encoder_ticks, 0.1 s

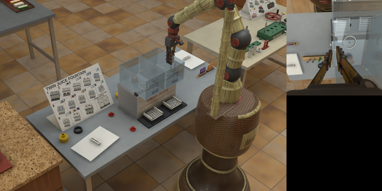R joints -5 -6 31 107 3 48 3, 473 52 288, 0 4 -100, -1 100 4, 14. Torso joints 192. Base. Camera -990 1608 1616, 59 -53 -61, -66 -75 1
1987,1977,2397,3269,2080,2595,2084,14,192,0,0,2048

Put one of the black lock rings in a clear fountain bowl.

1988,1961,2374,3262,2078,2640,2086,14,192,0,0,2048
